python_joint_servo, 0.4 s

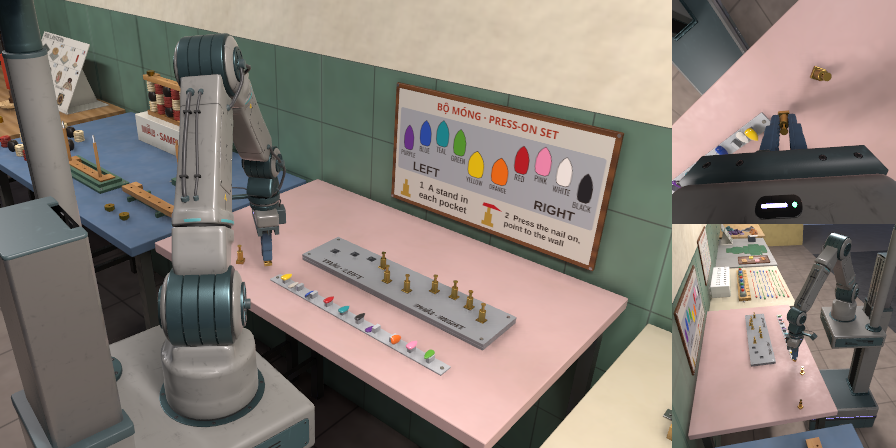R joints -55 33 -11 110 10 38 64, 389 349 869, 0 0 -100, 43 90 0, 12. Torso joints 500. Base. Camera -280 -731 1581, 56 69 -45, 78 -63 1
arm.servo_j([-0.961, 0.582, -0.187, 1.919, 0.168, 0.657, 1.114])
arm.gripper.move(0.012)
torso.move(0.500)
base.move(0.000, 0.000, 0.000)

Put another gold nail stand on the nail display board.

arm.servo_j([-0.737, 0.608, -0.135, 1.810, 0.114, 0.734, 0.768])
arm.gripper.move(0.000)
